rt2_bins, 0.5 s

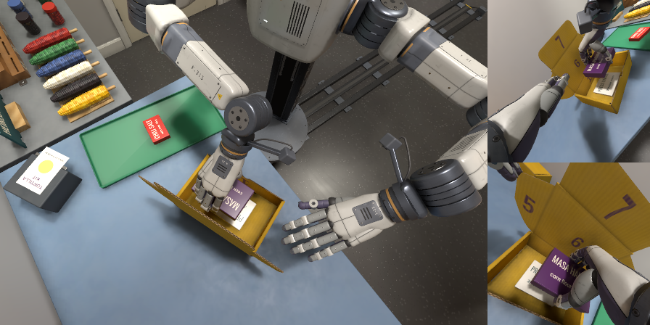R 610 114 934, -1 -1 -100, 100 -2 -1, 81, tips 16 1 125, 21 97 126, 4 96 125, -13 96 121, -28 94 107. L 566 338 994, 13 -11 -99, -76 63 -17, 30, tips 56 -104 75, 27 -143 97, 4 -153 102, -17 -145 97, -40 -123 85. Base. Camera 736 211 1537, -33 -15 -93, -53 85 5

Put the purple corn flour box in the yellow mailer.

0 129 137 115 128 128 128 81 128 128 128 128 128 128 128 128 128 128 128 128 128 128 128 128 128 128 128 128 128 178 128 128 128 128 128 128 128 128 128 128 128 128 128 128 128 128 128 128
